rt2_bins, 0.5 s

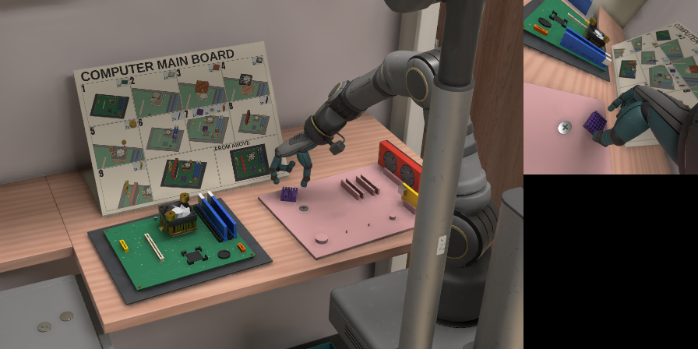R 456 137 919, 0 0 -100, 54 84 0, 29, tips 13 11 105, 13 67 105, 6 37 62. Base. Camera -859 780 1831, 78 -34 -52, -40 -92 1

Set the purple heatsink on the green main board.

0 128 129 126 128 128 128 165 128 128 128 128 128 128 128 128 128 128 128 128
